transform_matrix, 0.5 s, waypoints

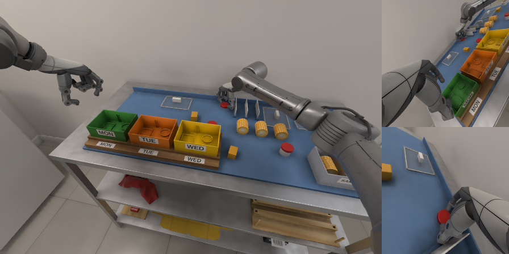R 832 -171 17, 0 0 -100, 83 55 0, 22, tips 15 23 122, 17 76 123, 7 47 74, -10 43 66. L 585 326 210, 0 0 -100, -82 58 0, 30, tips 14 -19 122, 17 -83 124, 7 -47 80, -11 -44 71. Base. Head 0 42. Camera 140 1 494, 74 0 -67, 0 -100 0
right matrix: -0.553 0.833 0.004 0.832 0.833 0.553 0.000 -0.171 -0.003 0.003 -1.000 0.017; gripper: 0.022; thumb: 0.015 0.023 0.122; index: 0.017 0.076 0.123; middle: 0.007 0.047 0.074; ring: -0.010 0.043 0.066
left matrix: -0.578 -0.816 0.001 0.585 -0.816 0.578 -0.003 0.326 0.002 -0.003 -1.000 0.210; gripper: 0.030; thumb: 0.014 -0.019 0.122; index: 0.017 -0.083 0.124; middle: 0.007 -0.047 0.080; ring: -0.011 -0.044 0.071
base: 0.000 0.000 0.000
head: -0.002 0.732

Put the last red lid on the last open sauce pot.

right matrix: -0.546 0.838 -0.004 0.828 0.838 0.546 0.001 -0.179 0.003 -0.003 -1.000 0.058; gripper: 0.007; thumb: 0.015 0.028 0.121; index: 0.017 0.071 0.122; middle: 0.007 0.048 0.070; ring: -0.011 0.045 0.062
left matrix: -0.578 -0.816 0.001 0.585 -0.816 0.578 -0.003 0.327 0.002 -0.003 -1.000 0.210; index: 0.016 -0.083 0.124; middle: 0.006 -0.047 0.080
